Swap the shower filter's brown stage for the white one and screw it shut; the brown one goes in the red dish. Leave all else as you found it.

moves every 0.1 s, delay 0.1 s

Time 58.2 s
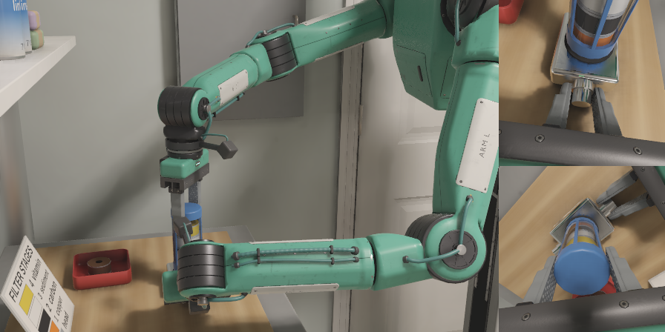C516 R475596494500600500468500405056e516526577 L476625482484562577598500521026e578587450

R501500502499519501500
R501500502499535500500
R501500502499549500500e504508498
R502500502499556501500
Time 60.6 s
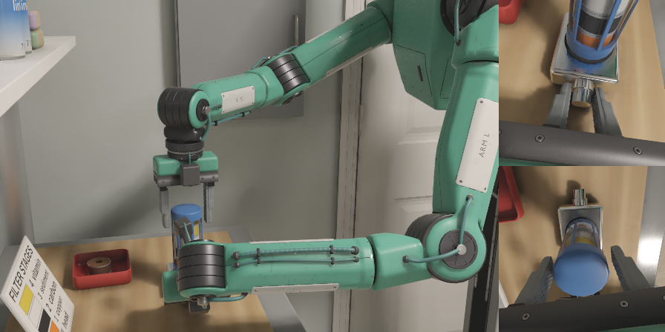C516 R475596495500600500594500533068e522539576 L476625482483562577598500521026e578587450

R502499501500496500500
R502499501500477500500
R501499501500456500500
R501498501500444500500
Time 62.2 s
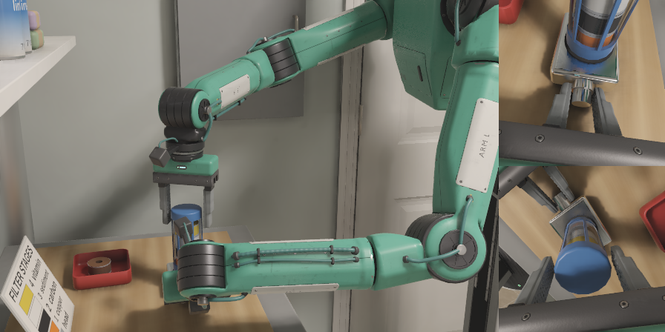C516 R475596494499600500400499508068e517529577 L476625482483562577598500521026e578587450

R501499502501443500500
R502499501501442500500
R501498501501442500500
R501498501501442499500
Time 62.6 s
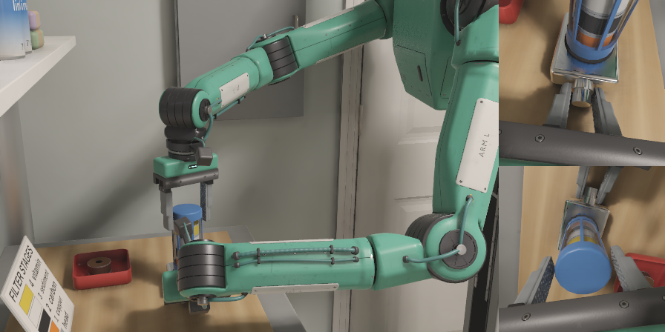C516 R475596494499600500427500432068e516528578 L476625482483562577598500521026e578587450

R501498501501442499500
R502499501500442500500
R502499501500446500500
R501499502500465500500
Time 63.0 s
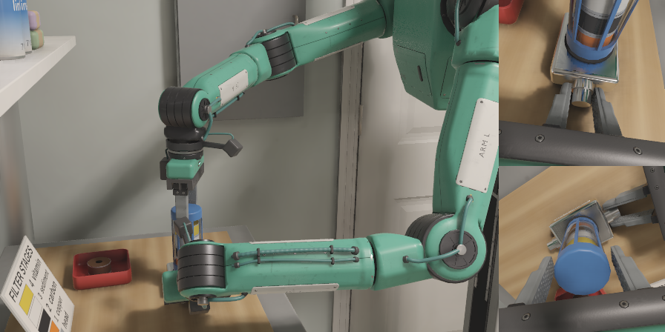C516 R475596494500600500501500400068e516525578 L476625482483562577598500521026e578587450

hold
R501499501500498500500
R502498501500500500460
R502498501500500500460
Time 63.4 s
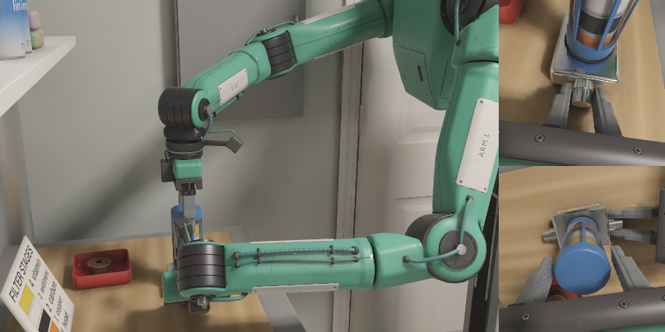C516 R475596494500600500523500403068e515525578 L476625482483562577598500521026e578587450

R501499502500500500460
R501499501
R502499501500500500460
R502499501500500500490
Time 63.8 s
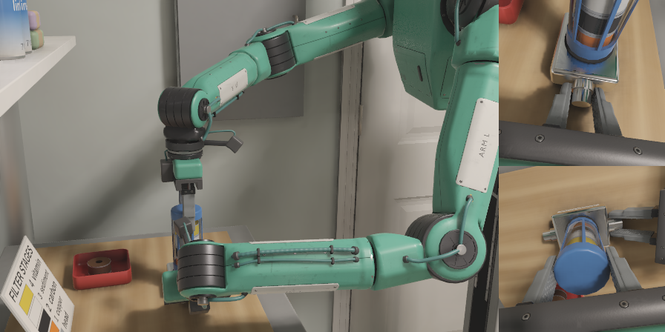C516 R475596494500600500523500403056e515525578 L476625482483562577598500521026e578587450

R501499501500500500490
R501499501500500500490
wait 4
R502499502500508500500
R502500502500519501500
R501500502500535500500e504507497
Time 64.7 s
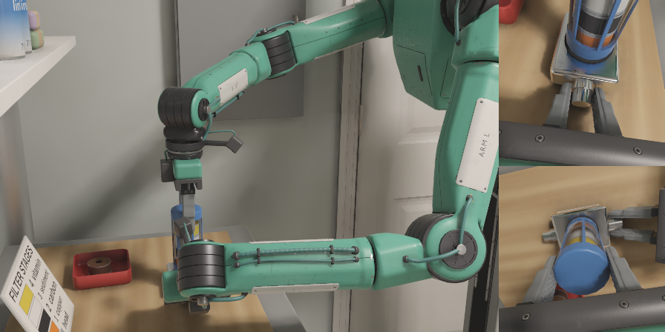C516 R475596494500600500519500402056e515525577 L476625482483562577598500521026e578587450

R501500502499549500500
R502500502499556500500
R502500502499558501500
R502500502499558501500
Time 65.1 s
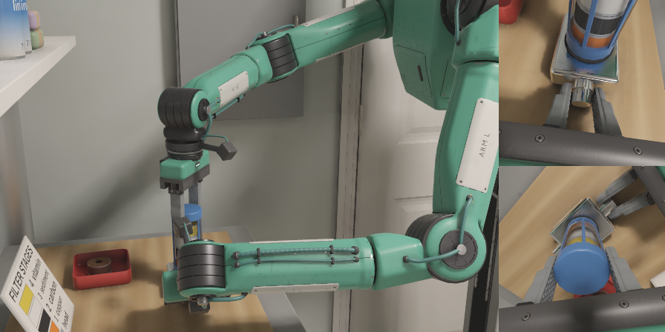C516 R475596494500600501457501410056e516527577 L476625482483562577598500521026e578587450

R501500502499558501500
R501500502499558501500
R501500502498558501500
R501500502499558501500
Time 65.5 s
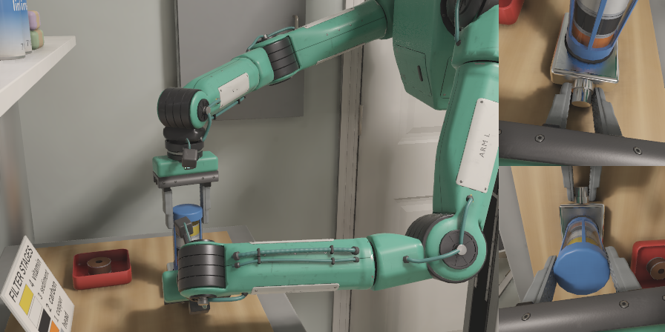C516 R475596494501600501404501472056e517528577 L476625482483562577598500521026e578587450

R501500502499559501500e504509498
R502500502499558501500
R502500502500559502500
R502500502500559501500
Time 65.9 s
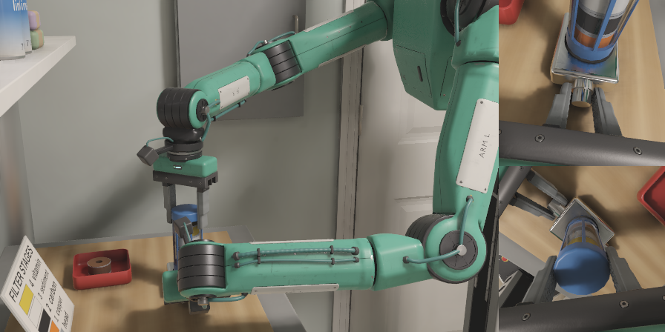C516 R475596494501600500414501552056e518531577 L476625482483562577598500521026e578587450

R502500502500558501500
R502500502500558501500
R502500502500558501500
R502499502500558501500e506509494
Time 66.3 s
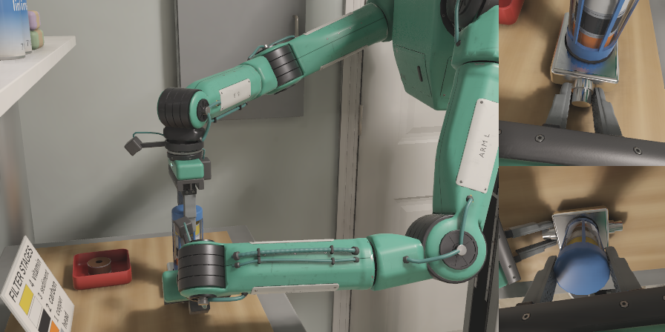C516 R474596494500600499482501598056e519534577 L476625482483562577598500521026e578587450

R502499502500557500500
R503499502500558500500
R503499501499556500500
R503499501499543500500
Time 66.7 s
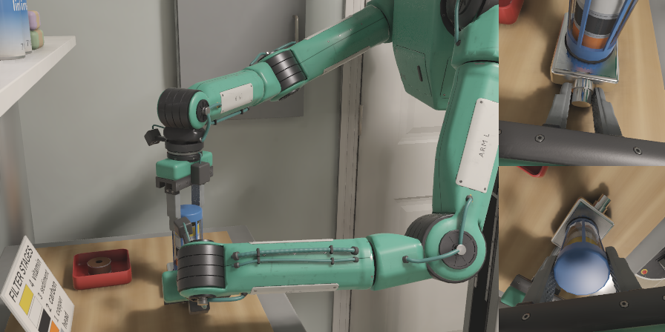C516 R474597494500600500561500580056e521537576 L476625482484562577598500521026e578587450

R502499501500529500500
R502499501500515500500
hold
hold
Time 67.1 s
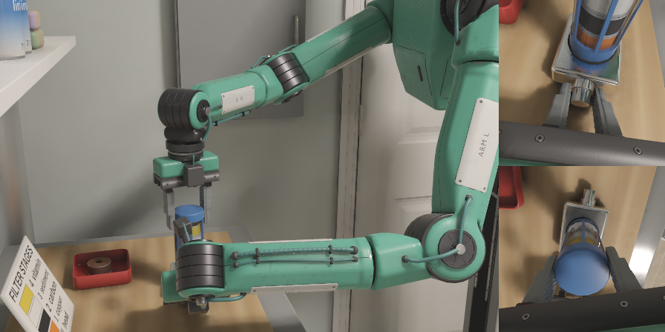C516 R475597494501600501588499548056e522538575 L476625481484562577598500520026e578587450

hold
R500499501499503501529 L502499502500499500524
hold
hold
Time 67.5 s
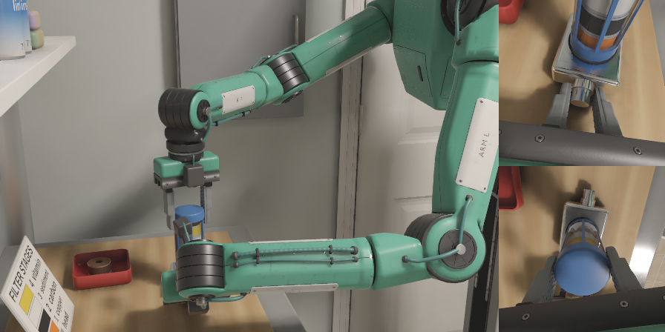C516 R475597494500600500588500547066e522539576 L476625481484562577598500521034e578587450

R501499501
R501493501500500500500 L501495500
R501483501500498500500 L502488497
R501470501500496501500 L506479490500500500530
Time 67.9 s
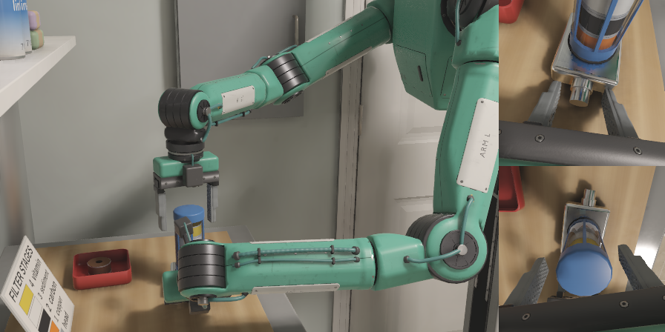C516 R475596494500600500589500545085e521538576 L476624481483562577598500521050e578587450

R502460501500495501500 L512470484
R501457500498494504500 L518465480
R499463500495493511500 L523464480
R497468500493493516500 L525464481
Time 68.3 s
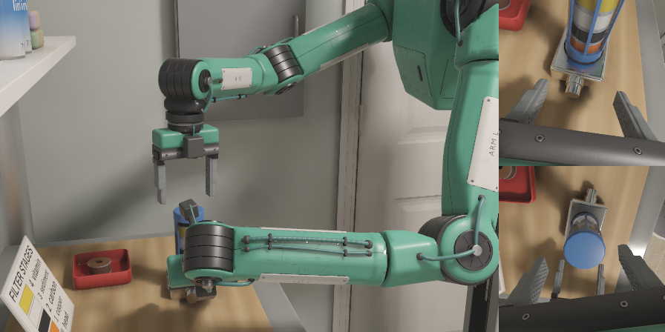C516 R475581494497600499586503551085e518533578 L480613475483562577598500521080e582585444

R497469500492493518500e493501522 L525465482
R497469499493493518500 L522471484
R497469498493493518500 L516479488
R497471498494494516500 L509487494
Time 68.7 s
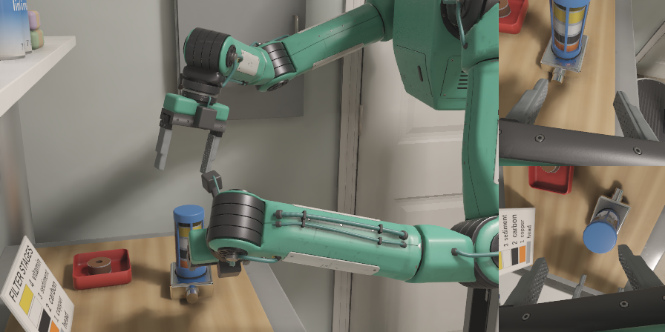C516 R473569494474596487576529558085e515533589 L490600467483562576598500521080e590584437

R497475500495496514500
R499482500496497510500 L502498501
hold
R501497500
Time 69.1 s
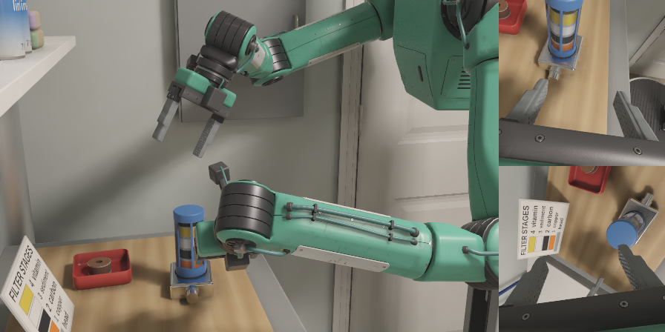C516 R471559493456587478565547560085e513531595 L492597465484562577598500521080e592583436

R501499501
hold
hold
hold
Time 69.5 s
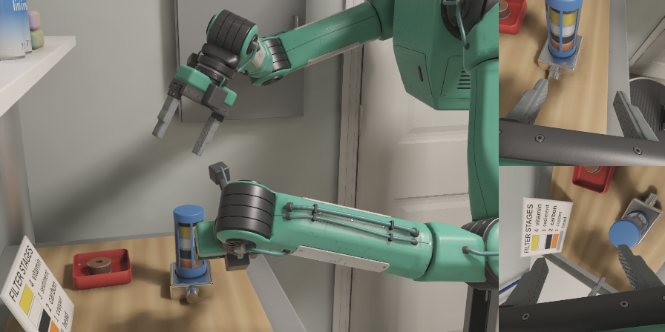C516 R471558493456587477564548560085e513531595 L492597465484562577598500521080e592583436

hold
hold
hold
hold
